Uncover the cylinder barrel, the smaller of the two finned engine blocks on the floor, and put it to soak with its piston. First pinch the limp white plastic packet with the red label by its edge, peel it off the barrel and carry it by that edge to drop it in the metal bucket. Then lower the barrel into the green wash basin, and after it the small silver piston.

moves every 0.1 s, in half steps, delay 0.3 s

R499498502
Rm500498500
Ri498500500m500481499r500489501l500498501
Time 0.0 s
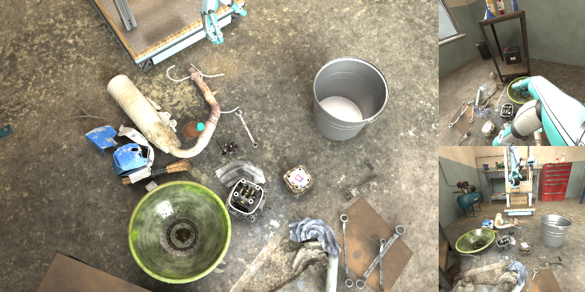C567 R496788467559567455439500421096t515488623i521606624m504606625r487607622l472604602e428692561

Ri496500500m500456485r500458494l502476507
Ri495500500m502446462r502437467l506446496
Rm502461457r503452448l507440467
Ri498500500m502484471l504464455
Rr501497481l501491466
Rm500499494l500501486
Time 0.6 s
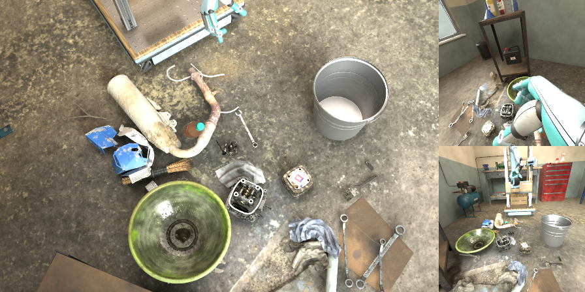C567 R496788467558567455439500421079t515488623i517606624m504559607r488560612l475574609e428692561

Ri500499500m500500495r500500495l501501494
R503506497498498501500t500503501i500496501r500501496
R510520488495494503500t500507501i500494501
R520546477491486503500t500510501i500492501
R532572464488480507500t500510500i500490500
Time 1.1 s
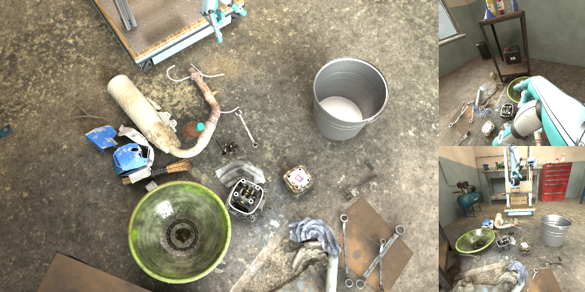C567 R496788467558567455439500421071t515488623i515605624m506543576r490539569l479539561e428692561

R543594455483474507500t500510500i500490500
R549608448481470509500t500510500i500490500
R552614447481466509500t500511500i500490500
R554618446481466509500t500511500i500490500
R554618446481466509500t500504500i500495500
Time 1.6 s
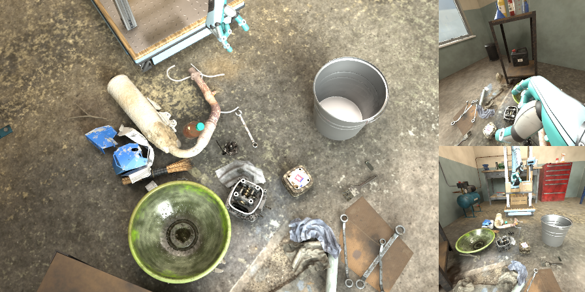C567 R501799461560566456447492416051t515501624i515591625m506543574r490540566l479539559e446694553

R555618444481466509500t500503500i500495500
R553618443479466508500t500503500
R553618443478466510500
R553618443478466510500t500501500
R553616443478466510500t500505500i500494500m500500499r500500498l500500499e576642404
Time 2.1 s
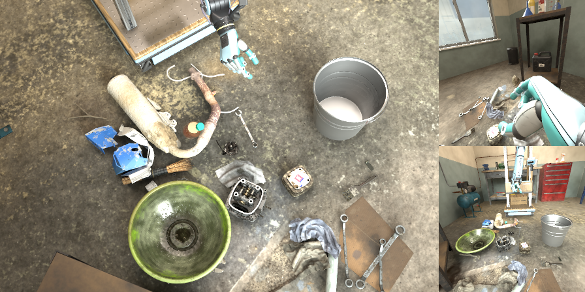C567 R512824450566565462470476408033t515513624i515578625m506543574r490540566l479539559e479710528

R552616441479466508500t500501500i499500500m500500501r499500500l500500501e566644414
R554616441478466510500t500503500i500498500m500500501l500500501e556646425
R552616441478468510500t500499500i500503500r500500501e544646432
R554614441478468510500e533644439
R554614441478468510500e525648445
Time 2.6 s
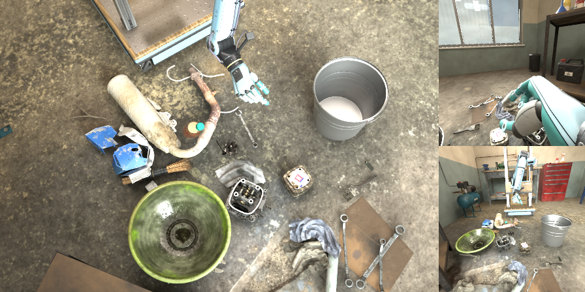C567 R524849437570565469496461408025t515518624i515574625m506543574r490540565l479539559e497739506

R554614441478466510500e520648454
R552616441478468510500
R551614442479468508500
R551616444481472507500
R546618445483476507500e487652475
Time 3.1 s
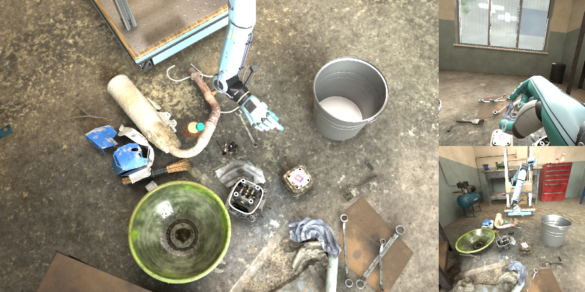C567 R536875425571566477521448417028t515517624i515576625m506543575r490540566l479539560e505770493

R543618448486482506500
R538618451488486505500
R532608457
R525594466496496501500
R516572474
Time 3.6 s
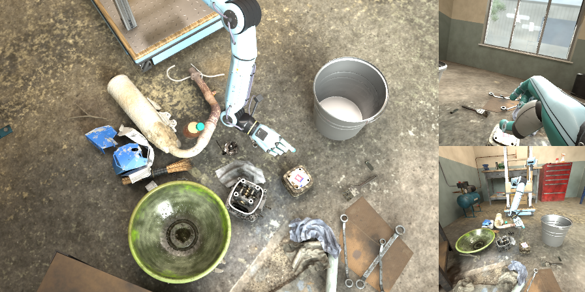C567 R546901414572568484541440431028t515517624i515576625m506543575r490540566l479539560e503803486

R512548483
R506526487
R504510495
hold
hold
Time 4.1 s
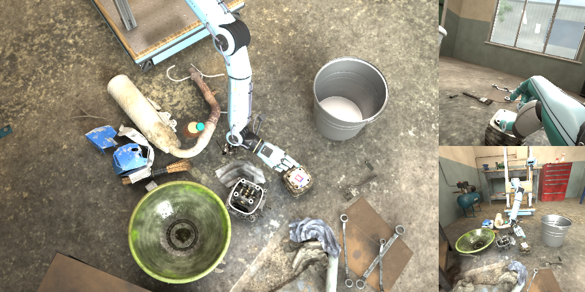C567 R551921407572568485544439435028t515517624i515576625m506543575r490540566l479539560e495826484

hold
hold
hold
R501496498
R501494498
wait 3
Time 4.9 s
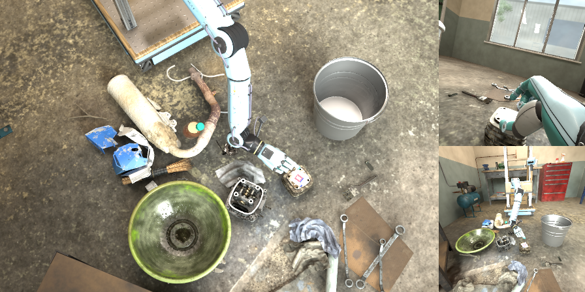C567 R552923406572568484544438435028t515517624i515576625m506543575r490540566l479539560e494829484

R501512502
R503526505
R504546507
R504552507
R505546506
R503534505498500501500
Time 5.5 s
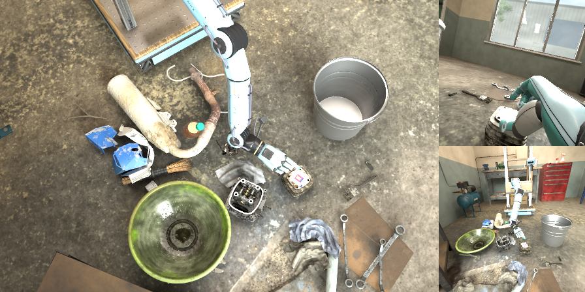C567 R552925406572568484544439435028t515517624i515576625m506543575r490540566l479539560e494830484

hold
R499508502
R500498500500500500500
R500498500
hold
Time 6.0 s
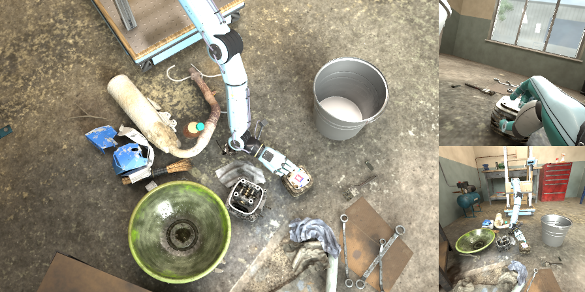C567 R552934407571568484545438435028t515517624i515576625m506543575r490540566l479539560e490840485

hold
R500500500
R500502500
R500506500501500498500
R500508500
R500510500
R500508500
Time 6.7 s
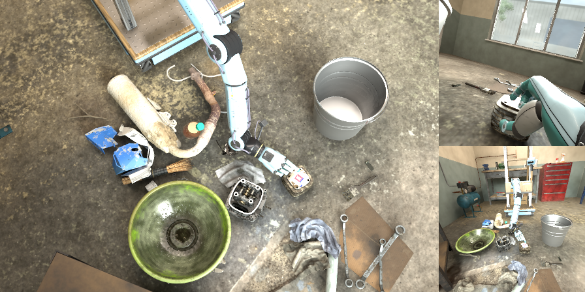C567 R553934407571568484545438435028t515517624i515576625m506543575r490540566l479539560e489841486

R500508500
R500508500
R498510499
R498512501
R500496500i499498500
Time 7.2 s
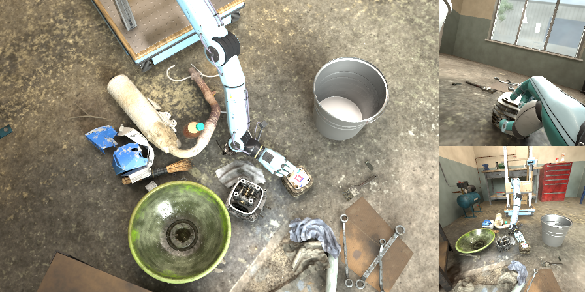C567 R553937407572568484544438435028t515517624i515576625m506543575r490540566l479539560e487844486

Ri499496500
Ri499494500
hold
Ri500495500
R499498502
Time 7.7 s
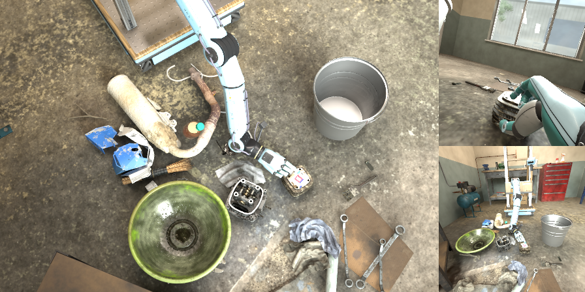C567 R553937407572568484544438435029t515517624i515579625m506543575r490540566l479539560e487845486

R498498501
R496500501
R495502503
R495502509
R495502515i500496499
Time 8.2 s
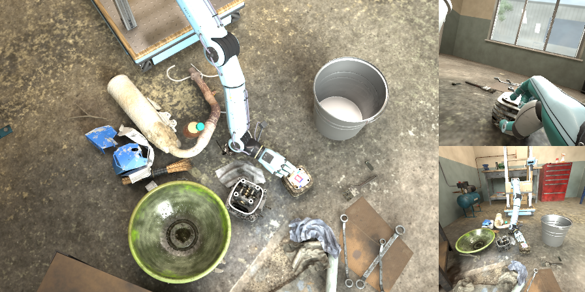C567 R553937407572568484544438435028t515517624i515577626m506543575r490540566l479539560e487845486

R496500520
R497500516i500495499
hold
R498496506i500495500
R499490504
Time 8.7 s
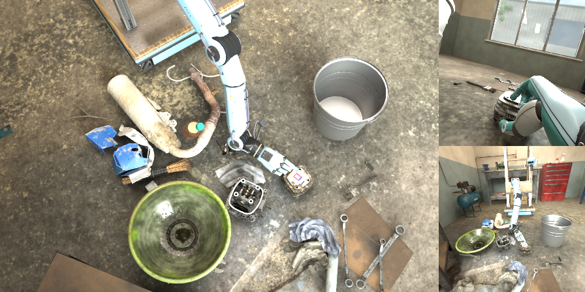C567 R552937409572568484544438435028t515517624i515577625m506543575r490540566l479539560e488844486

R501484496
R505486483
R505492476i500502500
R502502480i500503500
R501508490i500503500
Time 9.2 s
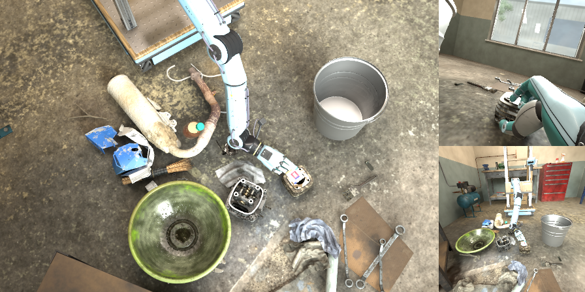C567 R552936410572568484544438435026t515517624i515573625m506543575r490540566l479539560e490841486

R499508498
R499506502500500500500
R497504510
R497502516
R498500520
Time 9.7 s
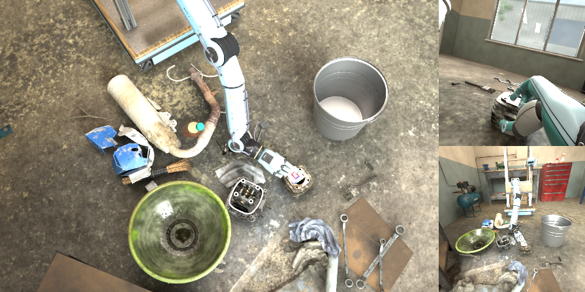C567 R552937407572568484544438435028t515517624i515576625m506543575r490540566l479539560e487845486

R498498520i500497500
Ri500496500
hold
R499500502i500495500
hold
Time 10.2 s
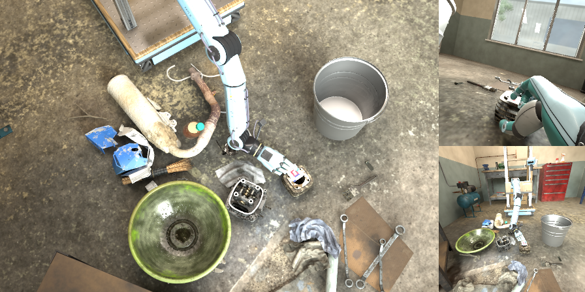C567 R552937410572568484544438435029t515517624i515579625m506543575r490540566l479539560e488843486

hold
R500498500t500501500i500498500
R502498499t500505500i500499500
hold
R503496497t500504500i500499500
Rt500504500i499500500
R503494497t500504500i499500500
R503494497t500504500i500500499
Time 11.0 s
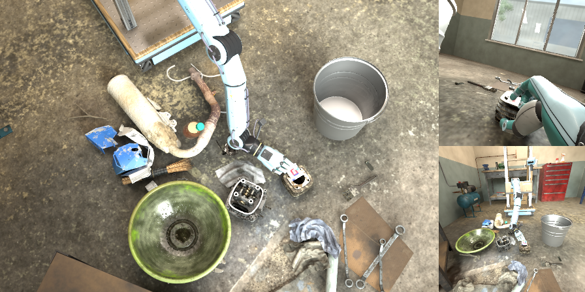C567 R552937410572568484544438435025t515521624i515577625m506543575r490540566l479539560e489843486

R503494497t499504500i501500500
R503494497t499504500
Rt500504500i500501500
R502494499t500504500
R502494499t500504500
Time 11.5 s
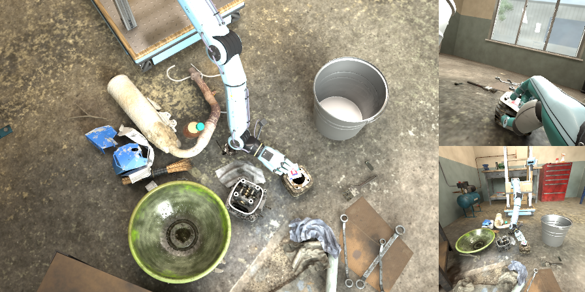C567 R552937410572568484544438435019t515526624i515577625m506543575r490540566l479539560e489842486

R503494497t500503500
R503494497t500504500
Rt500504500
R502494499t500504500
R503494497t500504500
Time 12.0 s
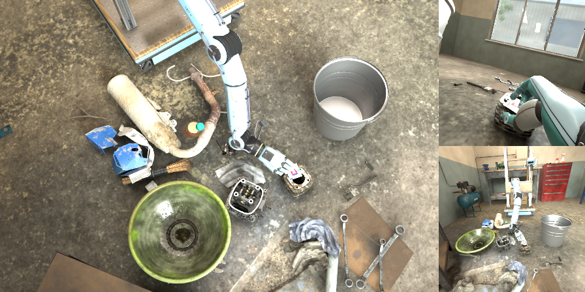C567 R553936409572568484544438435013t515532624i515578625m506543575r490540566l479539560e489842486

R503494497t500504500
R503494497t500504500
Rt500501499i500498500m500500499
R502492499t500505498i500494500m500500498r500500498l500500498
Rt500507497i500493499m500500497r500500497l500500497
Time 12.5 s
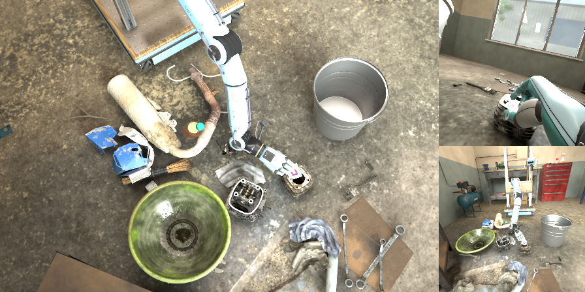C567 R554935408572568484544438435008t515538625i515578625m506543575r490540566l479539560e489842486

R500492500i500494500m500500497r500500497
R499492502t500507498m500500497r500500497l501500497
R499492502i500498500m500500497r500500497l501501498
R499494502t500507498i500497499m500500497r500501498
Rt500507498r500501498l500501499
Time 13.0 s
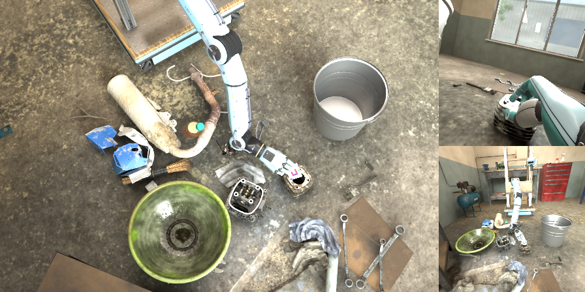C567 R554935408572568484544439435003t516539624i515571625m506543572r490540564l479539557e489841486

R499496502i500498500
R500496500t499505499i500498500m500501499r500501498l500500499
Rt500506498i501497499m500501498l500501498
Rt500506498i501496499m500501497r500501498
Rt500508497i501495499r499501498l500501498
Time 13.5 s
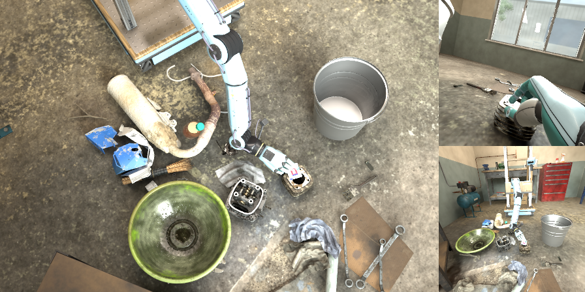C567 R553934409572568484544439435000t517545623i515568624m506543568r490541560l479540555e490840486

Rm500500498r499501498
Rt499508497
Ri500499500m500500499r500501499l500500499
Rt499508497r500501499
Ri500499500
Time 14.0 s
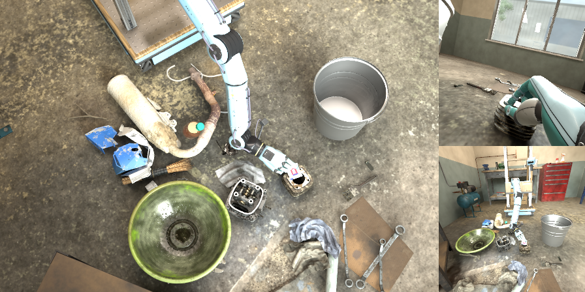C567 R553935409572568485544439435000t517546623i517562623m506545564r490542557l478542552e490840486

Rt499509497
hold
Ri500498500
Rt499509497
Rm500501499
Rt499510497i500497499
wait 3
R501494498
R501492496
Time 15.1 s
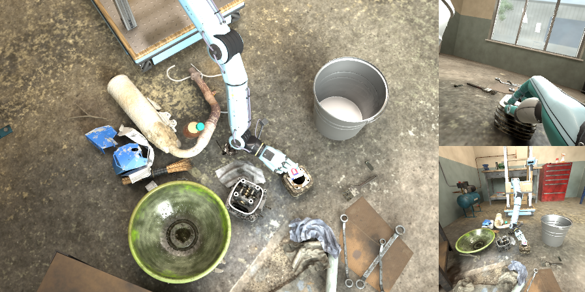C567 R553935409572568485544439435000t517547624i516562624m506545562r490543556l478542551e490840486

R501490496
R501488496
R501488496
R501488496
Rt499509497i500498500
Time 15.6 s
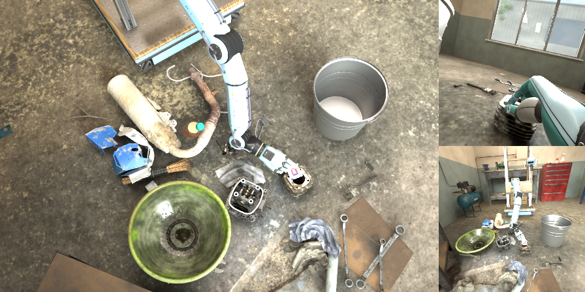C567 R553934409572568485544439435000t517547624i516562624m506545562r490543556l478542551e490840486

Rt499505498i500499500
Rt499502499i500501500m500499502r500500501l501500501
Rm500499503r500499502
Rm500499503l501499502
hold
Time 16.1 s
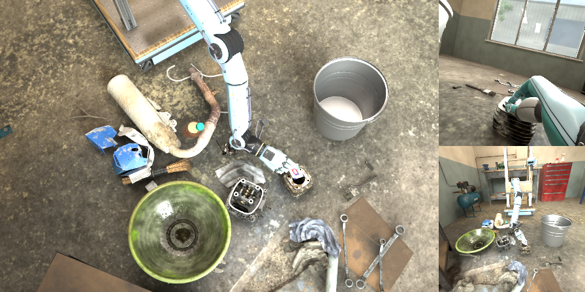C567 R553933408572568484544438435000t516550623i516564624m506545562r490543556l478542551e490839485

Rm500500502r500500501
Rl500500501
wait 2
R498486506
R496472511
R496452513
R496438511
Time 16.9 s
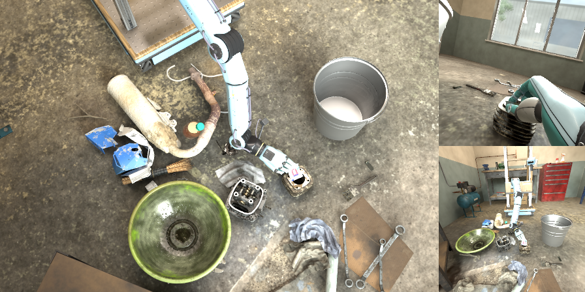C567 R553933408572568484544438435000t516550623i516565624m506544566r490542559l478541554e490839485

R496430507
R498428506e531428501
R498440506
R499456504
R499476502
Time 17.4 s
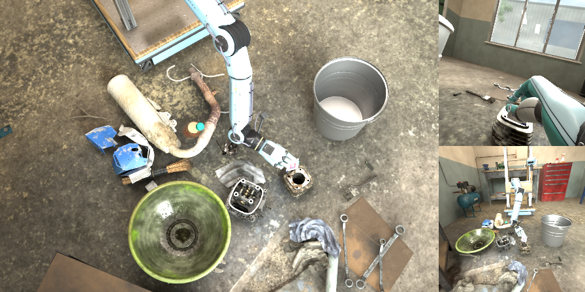C567 R553922411572568484544438435000t516550623i516565624m506544566r490542559l478541554e496827484

hold
hold
R500496500
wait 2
R501482502
R503462503502500501500
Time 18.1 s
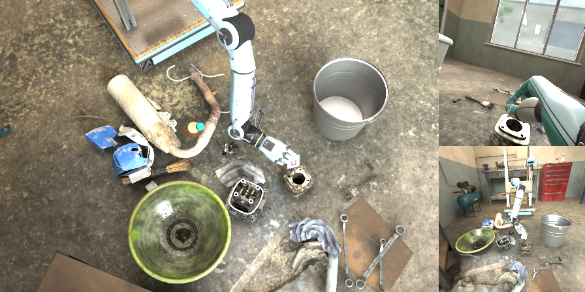C567 R552915411572568484544438435000t516550623i516565624m506544566r490542559l478541554e499818485

R508430507
R510406509504502501500
R511384512504502499500
R512372514506502500500e528376523
R519368520506502500500
R525370527506502502500
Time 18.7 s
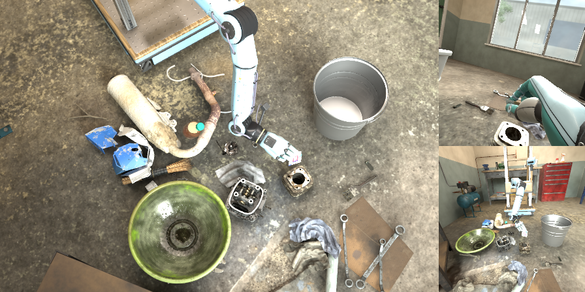C567 R553906412571568485544439434000t516550623i516565624m506544566r490542559l478541554e502808485

R538378539508502502500
R549390551508502500500
R567410569508504500500e530406566
R576434580506504500500e536430572
R587460592506502500500
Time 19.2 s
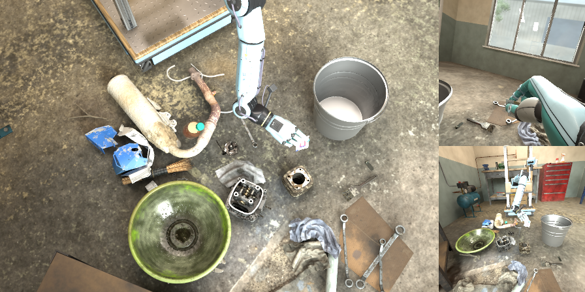C567 R558879417571569486543442430000t516550623i516565624m506544566r490542559l478541554e507781492

R590482595506502500500
R593496598
R591504597504502501500e541494569
R591506597504502501500e542498574
R591508597506502500500
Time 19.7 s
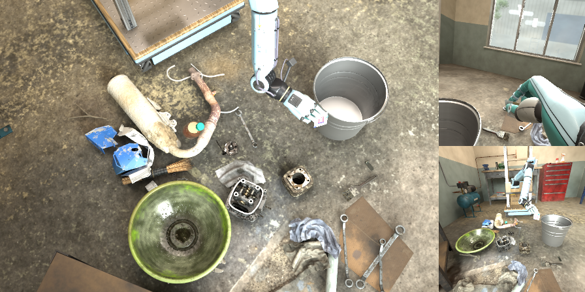C567 R574867434571570489541446427000t516550623i516565624m506544566r490542559l478541554e514766506

R588518594504502499500
R582526588504502501500
R569534574502502501500
R555534559
R538530541
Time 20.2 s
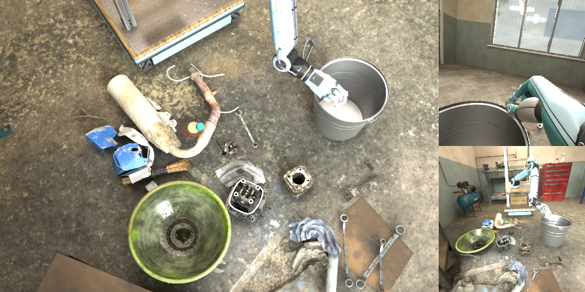C567 R594869454570570490541449424000t516550623i516565624m506544566r490542559l478541554e522766520

R525520527
R512512514e510516516
hold
R501500502
hold
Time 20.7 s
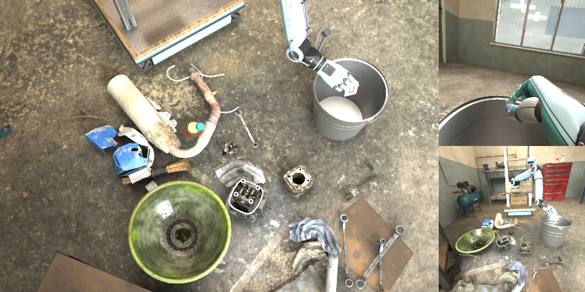C567 R605876466570571490540450423000t516550623i516565624m506544566r490542559l478541554e528772528

hold
hold
Rt500502500r500499500
Rt499495502i500504502m500499504
Rt499479504i500515503m499498520r500499501
Rt497455503i503525503m498521548r500499503l500500502
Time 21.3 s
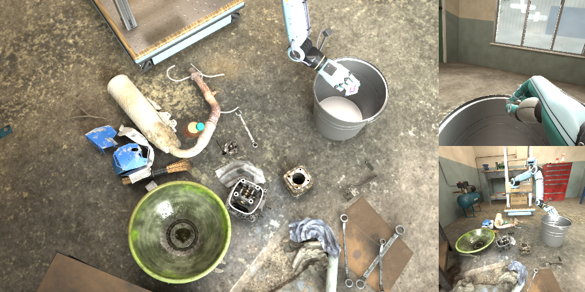C567 R606877467570571490540450423000t516550623i516565624m506544566r490542559l478541554e528773529

Rt500452500i505526500m499555551r500499505l501498503
Rt501461496i505519498m500555533l500499502
Rt501478496i505515497m502535509r500500504l500500502
Rt500489497m502516500r500500502l500500502
Rm501509500
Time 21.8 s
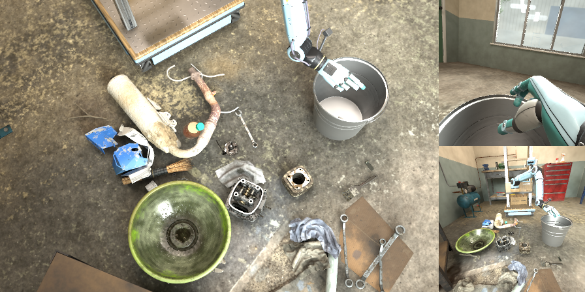C567 R606877467570571490540450423068t514503627i520594627m504579623r490540563l479539556e528773529

Rm500506500
Ri500501500l501500501
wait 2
R492484493499500502500t500507502i500498501m500498500
R484472483499502504500t500510502i500495501m500495500
R471452464495504509500t500512501i500492501m500491500
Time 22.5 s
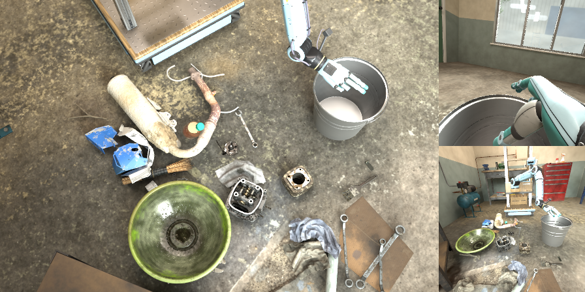C567 R606877467570571490540450423096t515488623i523605625m506606626r490540566l479539559e528773529

R459440450494506513500t500511500i500491500m500490500
R442440430493508517500t500509500i500491500m500490500
R432450416492508519500t500509500i501490500m500490500
R422470405492508520500t500510500i501490500m500489500e475468471
R421486403492510520500t500510500i500490500m500489500
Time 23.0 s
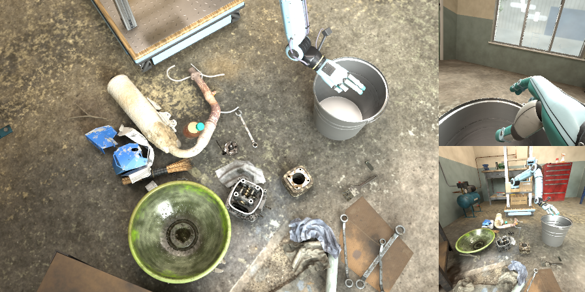C567 R602871462567574488541450423080t515501625i523595626m506597626r490540566l479539559e526767528

R418500399490510520500t500503500i500492500m500495500
R420510400490510520500t500502500i500496500m500495500
R421522403490510520500t500499499i500500499m500498499
R424534406492510520500t501509499i499496499m500494499r500500499l500500499
R427550411492510520500t500500499i500499500m500498500r500500501l500500501e498554458
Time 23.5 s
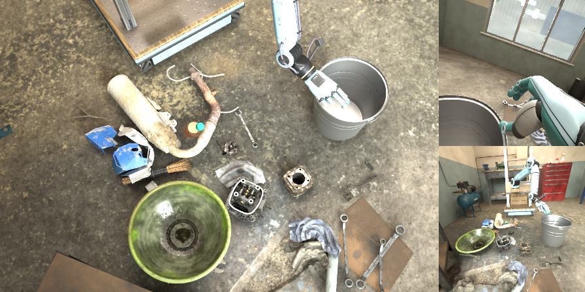C567 R586865442554581479543452424051t515515625i524580626m506581626r490540566l479539559e521760522

R434566417492508519500t500503500i500498500m500498500r500500501l500500501e503568463
R439582425492508519500t500498500i500501500m500501500
R445592433491508516500
R451600441491508514500
R454606446494506513500
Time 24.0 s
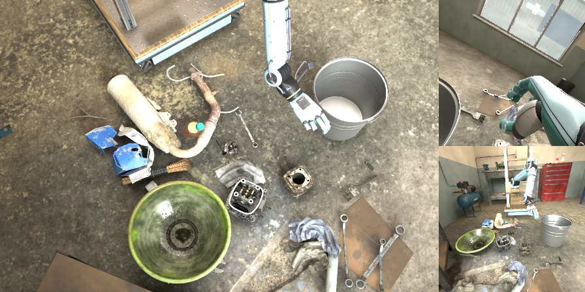C567 R569874422540587470545453424045t515517624i524577625m506577625r490540566l479539560e519768513

R458612452494506513500
R464614455495506511500
R473616466495504509500e491624483
R479612475496504507500
R486600485
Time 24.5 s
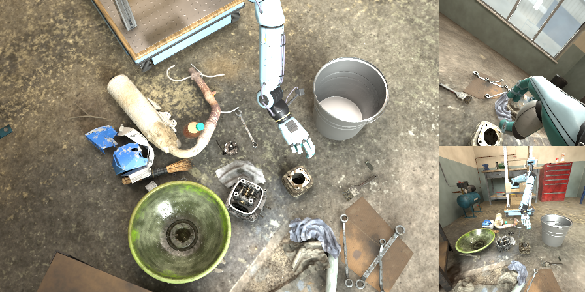C567 R558896408529589464546454424046t515517624i523578625m506578625r490540567l479539560e519789505

R492582493
R497560497
R498540499
R500520500
hold
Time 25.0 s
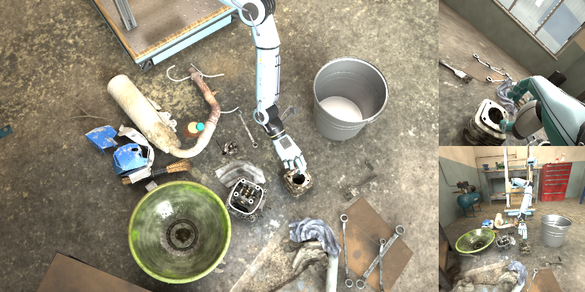C567 R554919403523589462546455424046t515517624i523578625m506578625r490540567l479539560e516813502

hold
hold
R498514499
R498530501
R498552501
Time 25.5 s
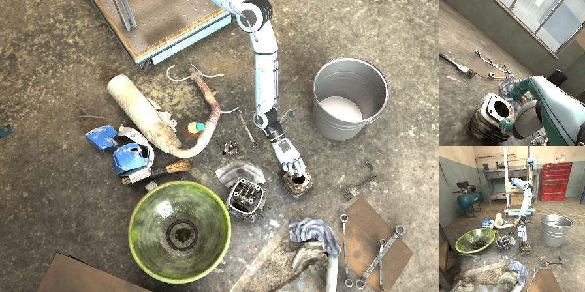C567 R554925403524589461546455424046t515517624i523578625m506578625r490540567l479539560e515818501

R499560502
R498562501
R498556501
R499544502
R499534502
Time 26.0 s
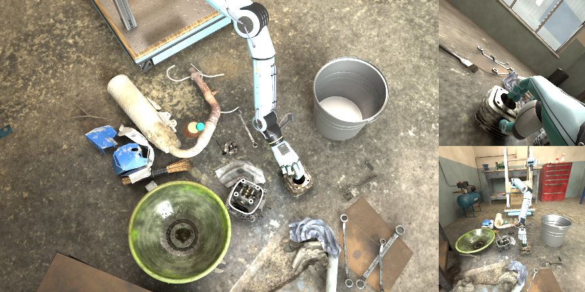C567 R553934403523589461546455424046t515517624i523578625m506578625r490540567l479539560e512826501

R499520502
R500508500
hold
hold
hold
